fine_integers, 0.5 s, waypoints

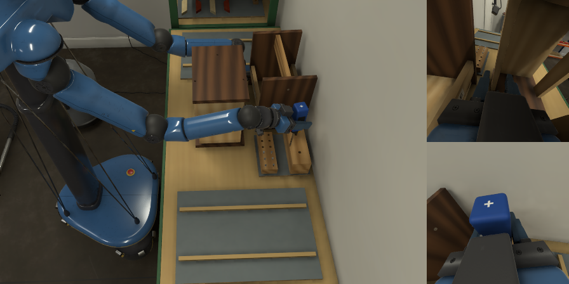R 861 -176 250, 89 25 -37, 28 -96 2, 48. L 660 55 135, 3 -96 -29, -100 -3 0, 36. Base. Camera 526 -1026 1278, 1 59 -80, 100 -2 0
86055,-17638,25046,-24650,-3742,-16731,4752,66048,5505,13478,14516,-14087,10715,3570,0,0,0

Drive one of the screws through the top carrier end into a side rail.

77155,-16053,21724,-22813,-6226,-15793,3972,65937,5490,13593,14518,-14096,10725,3570,13,-57,9
